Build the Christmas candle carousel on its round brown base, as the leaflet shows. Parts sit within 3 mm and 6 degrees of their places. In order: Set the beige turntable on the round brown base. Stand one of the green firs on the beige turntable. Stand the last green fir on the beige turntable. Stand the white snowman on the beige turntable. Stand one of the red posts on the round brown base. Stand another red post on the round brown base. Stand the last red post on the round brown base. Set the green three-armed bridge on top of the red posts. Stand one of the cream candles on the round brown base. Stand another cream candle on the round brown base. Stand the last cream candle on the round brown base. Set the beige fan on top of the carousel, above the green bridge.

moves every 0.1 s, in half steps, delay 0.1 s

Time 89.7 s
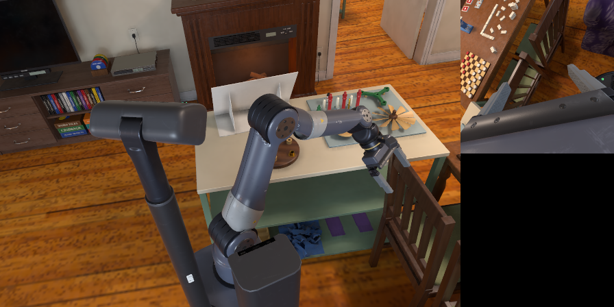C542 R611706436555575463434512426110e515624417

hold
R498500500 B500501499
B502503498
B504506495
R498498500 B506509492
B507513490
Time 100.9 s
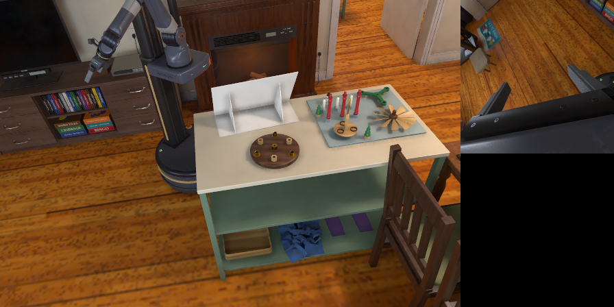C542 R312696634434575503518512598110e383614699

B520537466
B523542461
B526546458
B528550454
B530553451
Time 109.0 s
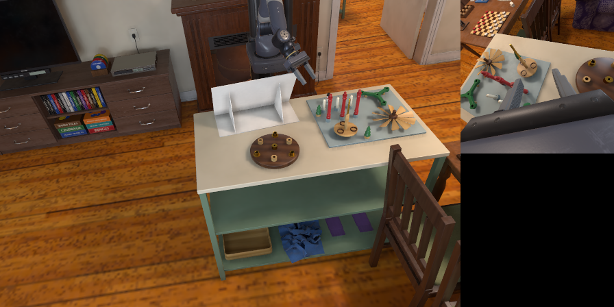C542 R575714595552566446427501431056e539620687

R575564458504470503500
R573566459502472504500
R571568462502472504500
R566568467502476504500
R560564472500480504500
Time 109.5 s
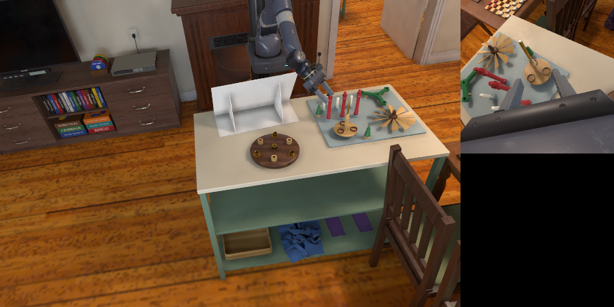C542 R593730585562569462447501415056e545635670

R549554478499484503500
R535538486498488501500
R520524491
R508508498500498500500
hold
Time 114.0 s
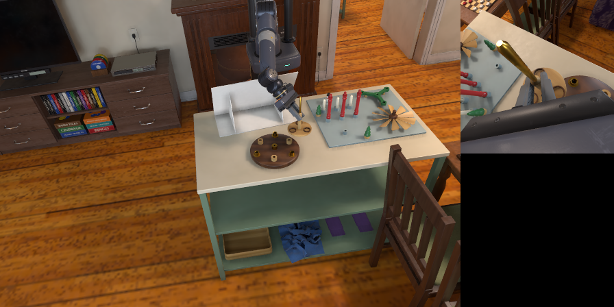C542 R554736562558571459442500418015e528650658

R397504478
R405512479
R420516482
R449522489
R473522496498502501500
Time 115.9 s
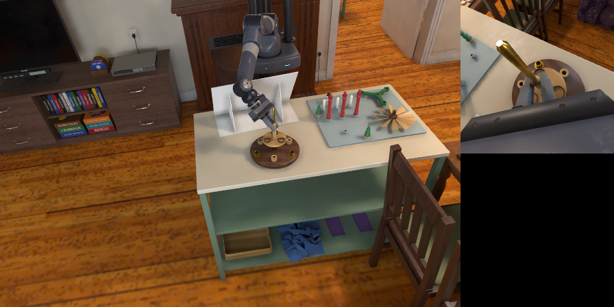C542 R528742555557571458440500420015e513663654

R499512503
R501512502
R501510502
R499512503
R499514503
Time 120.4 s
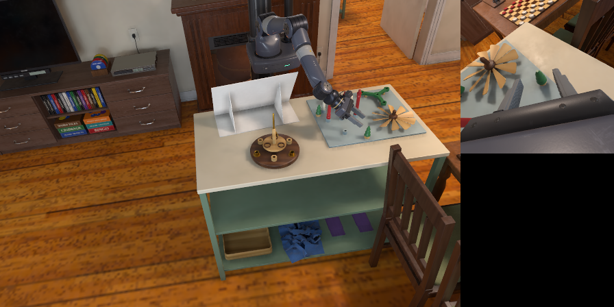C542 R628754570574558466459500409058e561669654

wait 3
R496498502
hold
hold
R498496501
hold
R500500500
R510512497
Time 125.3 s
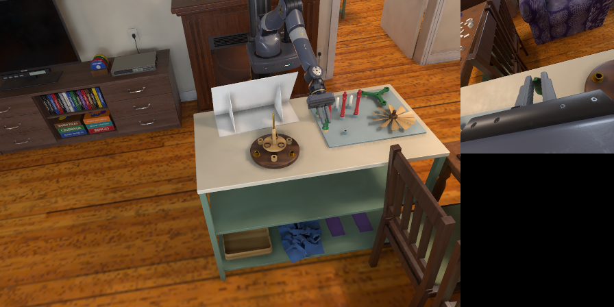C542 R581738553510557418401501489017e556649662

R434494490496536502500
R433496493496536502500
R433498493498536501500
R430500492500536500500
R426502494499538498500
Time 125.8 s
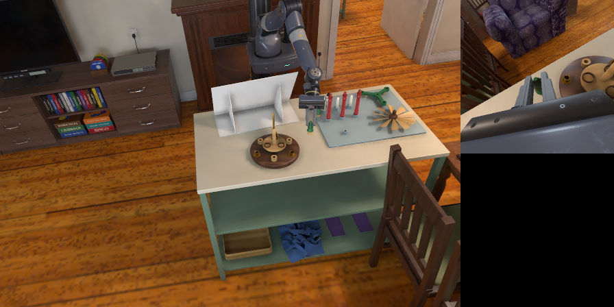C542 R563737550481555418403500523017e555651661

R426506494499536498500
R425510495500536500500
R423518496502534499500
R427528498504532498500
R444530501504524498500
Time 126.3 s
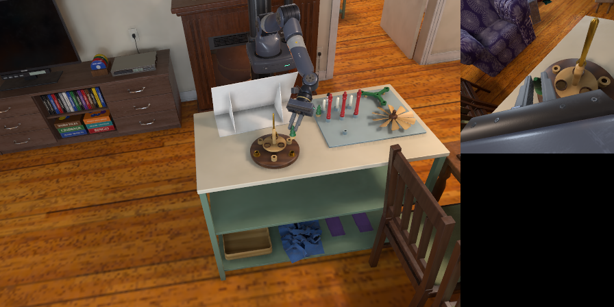C542 R542740548455555430416501554017e552658656

R466526505502514499500
R485516506502506499500
hold
hold
hold
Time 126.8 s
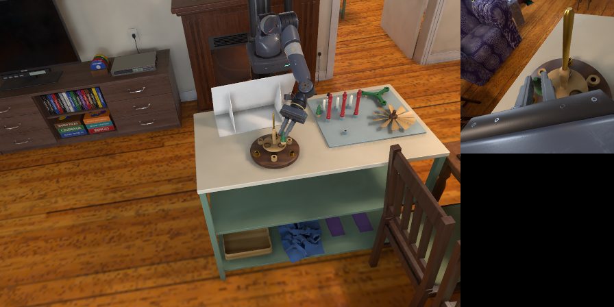C542 R534746548447558437424500564017e550664653

hold
R500498500
hold
R501498502
hold
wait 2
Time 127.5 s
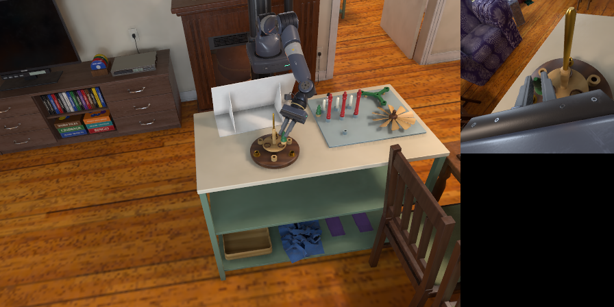C542 R534746548447558437423500564017e551664653

R494502506
R487504509
R485506510
R487506509
R490508507
R496510505
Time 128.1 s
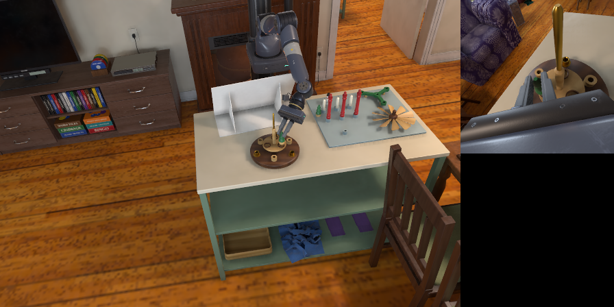C542 R532748550447558437423500564017e549663653

R498512501
R500510500
R499506503
R499504503
hold
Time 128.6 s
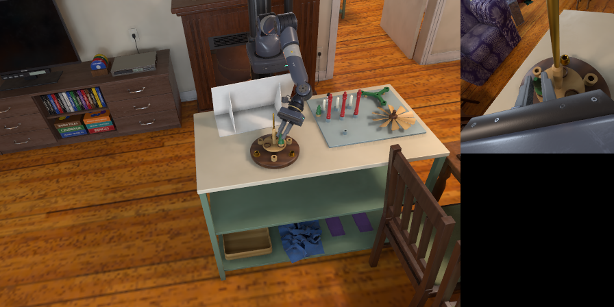C542 R531750550447557437423500564017e549665653

hold
R499500503
hold
R498498501500500500510
R498498501500500500507
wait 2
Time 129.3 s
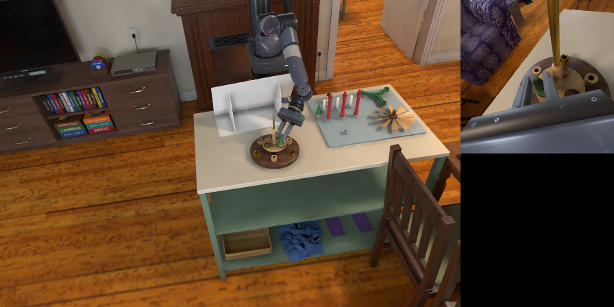C542 R531751550447558437423500564027e549665652

R499498503
R504492507
R509482513
R517470523
R524458532
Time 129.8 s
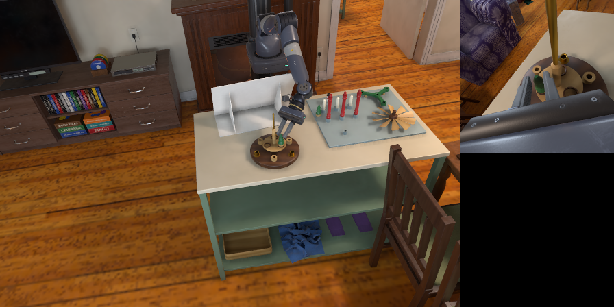C542 R533749551447558437423500564024e550663653

R534446543
R544438552
R550440559
R554446566
R558450571
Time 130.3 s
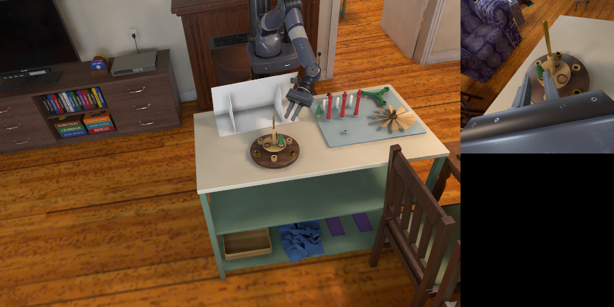C542 R544734565448557437423500564024e555648662

R561458572
R563466575505504497500
R564476577510506493534
R566484580514506488500
R566490580515506485500
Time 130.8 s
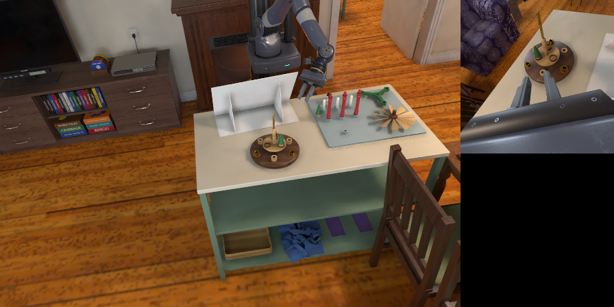C542 R562725585448562441425500566031e562635676

R569496581517508484500
R569506581518508483500
R566514580517506484500
R566522580514506488500
R564532577509504491500
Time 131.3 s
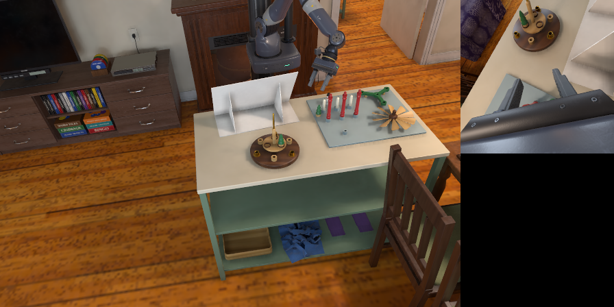C542 R582727609455577455430500571058e569628688

R561544572504502495500
R549560562
R537574548
R517580527
R499576507
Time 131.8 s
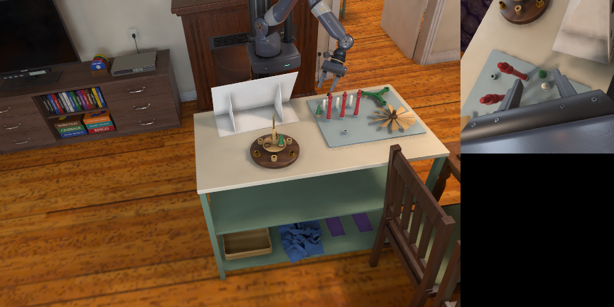C542 R594744623455578457430500572058e580635689

R490554494
R488530490
R491512496
hold
hold
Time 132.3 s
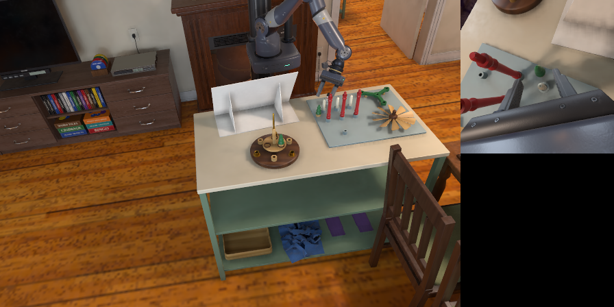C542 R592752622456579457430500572058e582640685

R498498501
hold
hold
R496500500
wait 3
R489512492
R481526485
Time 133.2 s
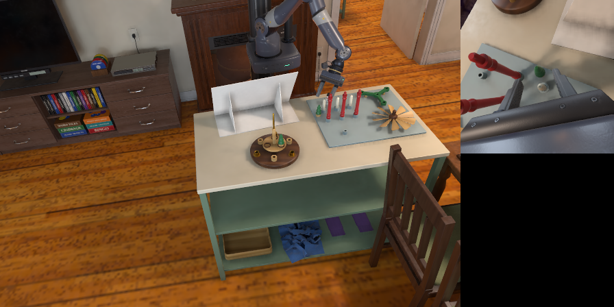C542 R592753622456579457430500572058e582640685

R477532483
R478530485
R482526487
R484520488500500500478
R489516492
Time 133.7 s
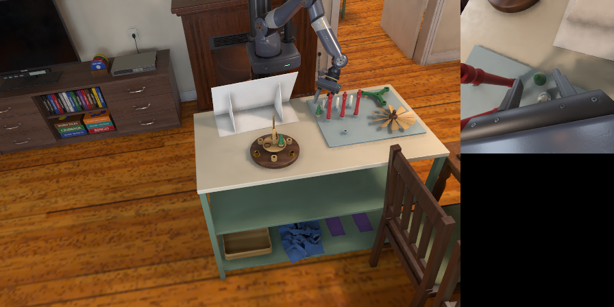C542 R587760617456579457430500572058e582645679

R491510496
R495502498
hold
R498498501499500498464
hold
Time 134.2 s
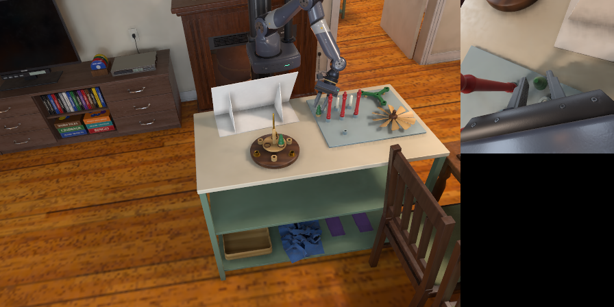C542 R586763616456579457430499572036e582647678

hold
hold
hold
hold
R498488501
R498476501
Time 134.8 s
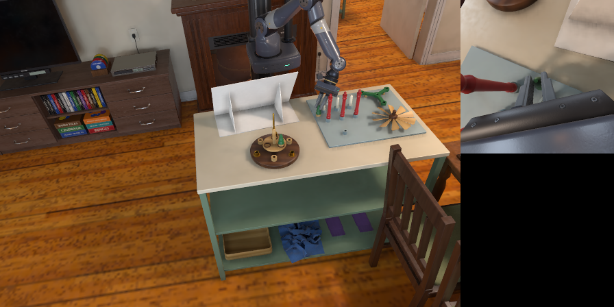C542 R586763616456579457430500572017e582646678

R496460502497500499500
R496444500496502497500
R495424498493502495500
R490410494489502492500
R481400490485502490500
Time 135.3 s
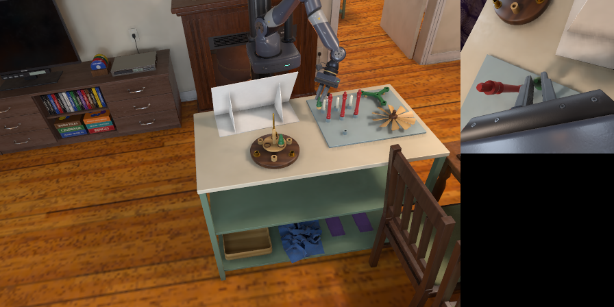C542 R585748615458578454431505572017e577638682

R475398486484500488500
R466400479481492490500
R461404473477482494500
R453412468475476495500
R448418467475474495500
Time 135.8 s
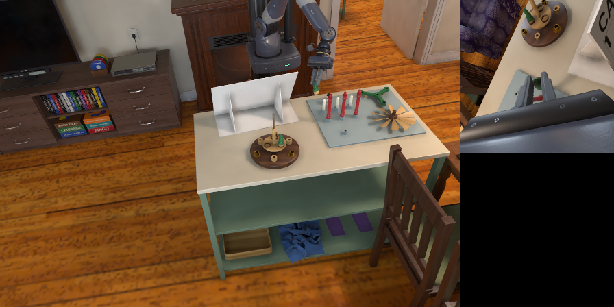C542 R577722610469572438426523563017e563621694

R440428464477472499500
R435438460480470501500
R429448456484468504500
R424460455487466505500
R418472453493466508500
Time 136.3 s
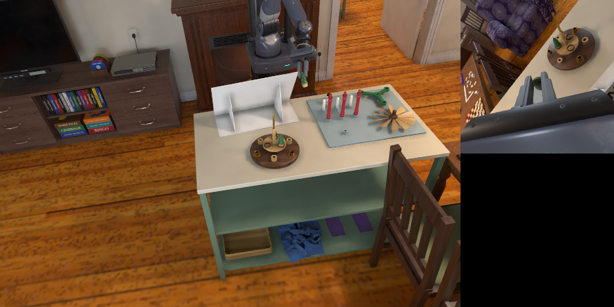C542 R560705598490559420412532534017e547613703

R422484456499468512500
R432492462501470511500
R445498470500474509500
R450502470500476509500
R443508465498474510500
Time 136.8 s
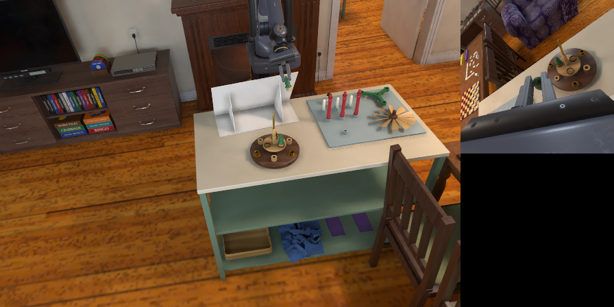C542 R542703588508559420403525508017e535613700

R438514461498470510500
R438522461501468511500
R440528460505466513500
R445534461508468514500
R448540462509468513500
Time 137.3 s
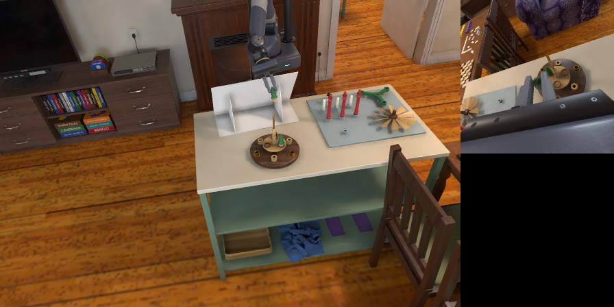C542 R526709577525562426403514479017e525620688

R452546462510470515500
R454554461511472517500
R461564457512472518500
R470572453512474518500
R482578450510478515500
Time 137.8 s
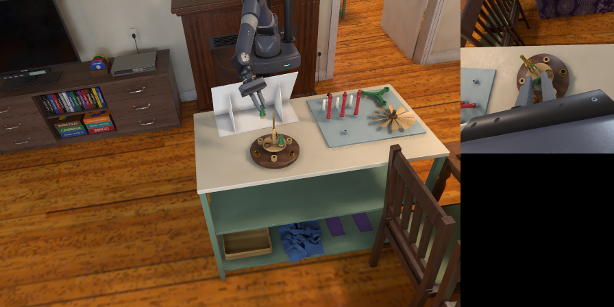C542 R514724565534575443412504453017e515636671

R495582448506484511500
R509574452501490506500
R517562459499494503500
R517540473
R512524484497498499500
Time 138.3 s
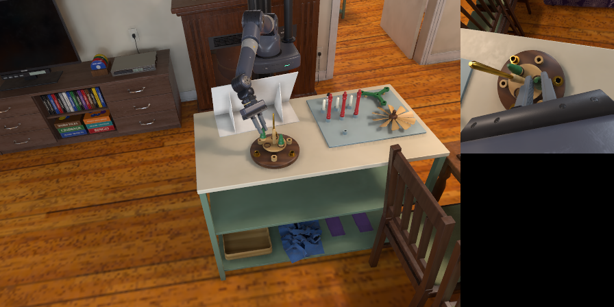C542 R515744553535579450418501443017e512659656

R505510493
hold
hold
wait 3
R502498504
hold
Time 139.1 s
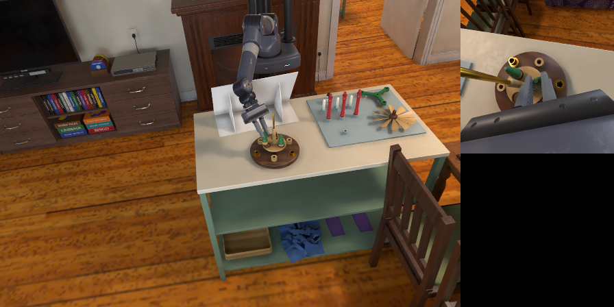C542 R516747551535579450418500443017e513663654

hold
hold
R510504506
R518510508
R515512508
R505512504
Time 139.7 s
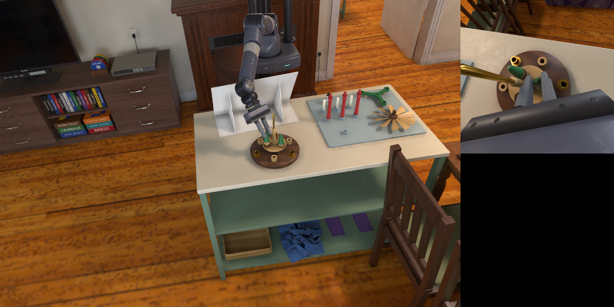C542 R518748552535579450418500443017e514662654

R501510502
R499508503
R499506503
R501506502
hold
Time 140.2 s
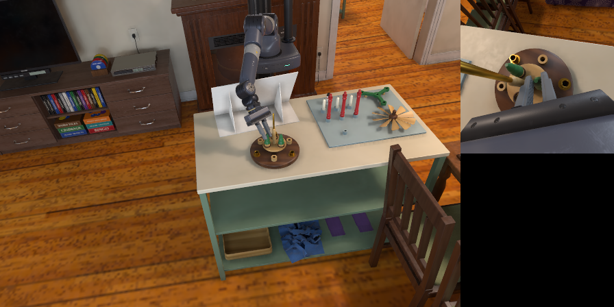C542 R518751552535579450418500443017e514663654

hold
R499498503
hold
R499498503500500500510
R501498502500500500507
hold
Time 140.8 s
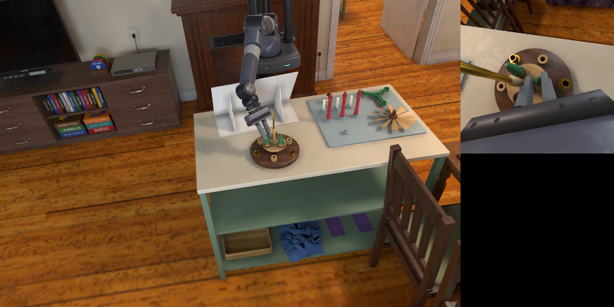C542 R519751552536579450418500443017e514664654

hold
R499496503
R495490507
R491480514
R485464524
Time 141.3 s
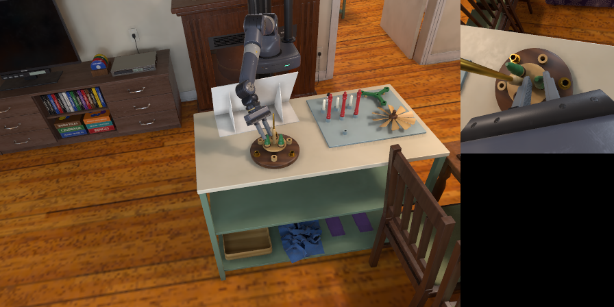C542 R518750553536579450418500443024e514661655

R484450534
R500438547503502501500
R521428561504504500500
R537424569503510501500
R541430573503516501500
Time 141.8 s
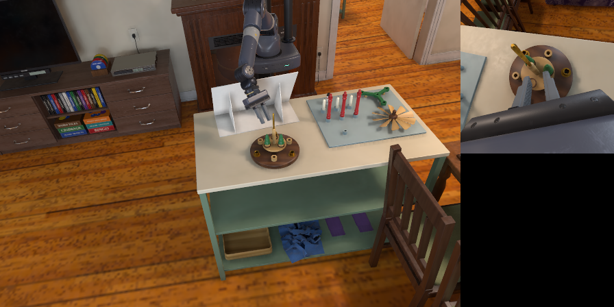C542 R519735565534579450416501445024e515646663

R544434574500522500500
R544438574496526500500
R547440575492528502500
R548442577489528501500
R549448578486528499500
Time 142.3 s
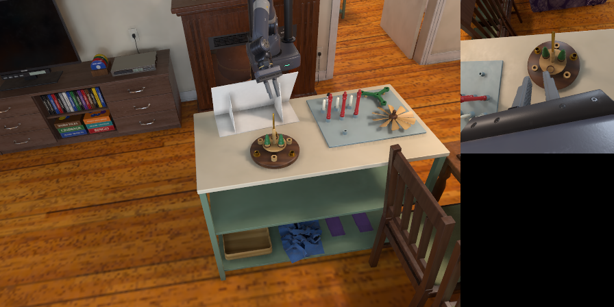C542 R533716587519577438405498468024e528618689

R551452579484528495500
R554456580480524493500
R558458582477520492537
R559464584476518490500
R561470583478514489500
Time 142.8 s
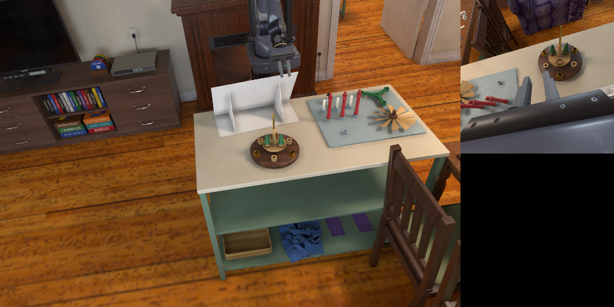C542 R546705607508564423401499489028e535609710

R562478582477508487500
R563484584479502486500
R568494584484496486500
R569504583488490486500
R571518582492486489500
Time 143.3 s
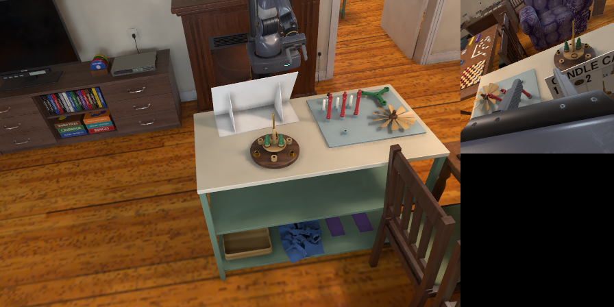C542 R564701630512547413401510492061e537606727

R572528579496482493500
R570544571504478500500
R571560569512476505500
R567576557517476511500
R561586547519476515500
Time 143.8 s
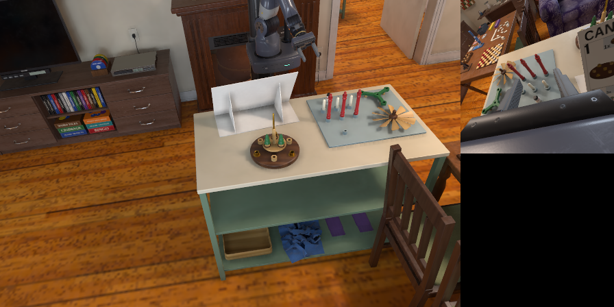C542 R583712651528549417404512475061e542606726

R555594532520480516500
R549600519518484517500
R542604502516490517500
R537602489515494515500
R529588478510498510500
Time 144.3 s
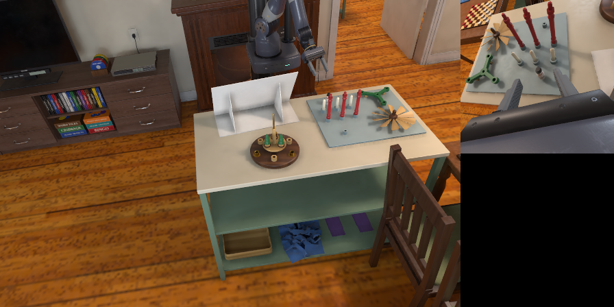C542 R597739656530566431407502462061e565615709

R521570471506502506500
R513550473505504504500
R507528480
R502510490
hold
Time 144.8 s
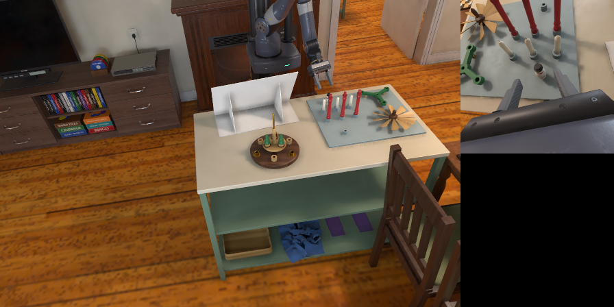C542 R602754649525571434407499464061e578628696

R497498499
hold
R499500498
R501512488
R503524476
R505528472
